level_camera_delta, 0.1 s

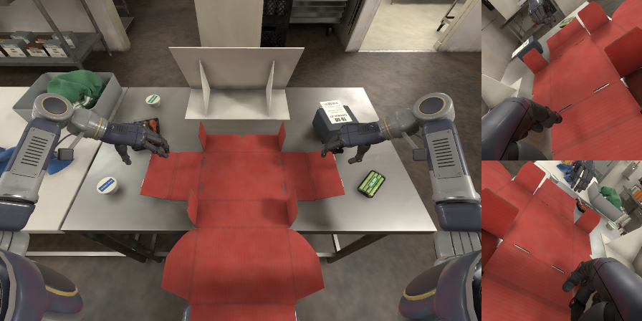R 293 520 372, -14 99 2, -98 -14 17, 46, tips 18 8 118, 16 90 122, 5 48 97, -10 38 81, -20 36 67. L -283 521 373, 14 99 3, -98 15 -16, 96, tips 15 13 123, 21 -103 125, 4 -106 125, -12 -107 121, -28 -101 104. Base. Head 0 55. Camera 605, 0 82 57, 100 0 0

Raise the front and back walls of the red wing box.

R500500500500500500549t499481505i503512504m499552528r496559542l493552540 L500500500t500500500i500497499m500500500r500500500l499497498 B500500500
